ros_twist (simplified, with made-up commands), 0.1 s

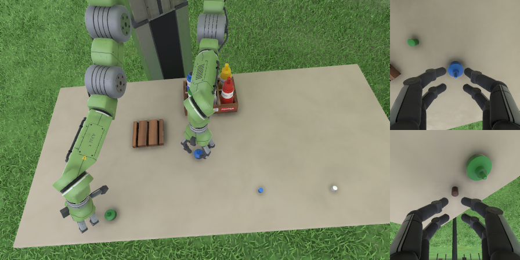R 485 -662 808, 7 -40 -91, 98 18 0, 23, tips 18 -20 147, 18 20 146, -18 20 147, -18 -20 147. L 496 -195 816, 7 -12 -99, 87 50 0, 33, tips 18 25 146, 18 -25 146, -18 -25 147, -18 25 147. Base. Camera 789 -350 1595, -42 22 -88, 55 83 -5

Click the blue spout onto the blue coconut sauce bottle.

right_twist: {linear: {x: 0.000, y: 0.000, z: 0.000}, angular: {x: 0.00, y: 0.00, z: 0.00}}
right_gripper: {position: 0.024}
right_thumb: {thumb_x: 0.000, thumb_y: 0.000, thumb_z: 0.000}
right_index: {index_x: 0.000, index_y: 0.000, index_z: 0.000}
right_middle: {middle_x: 0.000, middle_y: 0.000, middle_z: 0.000}
right_ring: {ring_x: 0.000, ring_y: 0.000, ring_z: 0.000}
left_twist: {linear: {x: 0.001, y: 0.001, z: -0.084}, angular: {x: 0.00, y: 0.00, z: 0.00}}
left_gripper: {position: 0.034}
left_thumb: {thumb_x: 0.000, thumb_y: 0.000, thumb_z: 0.000}
left_index: {index_x: 0.000, index_y: 0.000, index_z: 0.000}
left_middle: {middle_x: 0.000, middle_y: 0.000, middle_z: 0.000}
left_ring: {ring_x: 0.000, ring_y: 0.000, ring_z: 0.000}
cmd_vel: {linear: {x: 0.000, y: 0.000}, angular: {z: 0.00}}
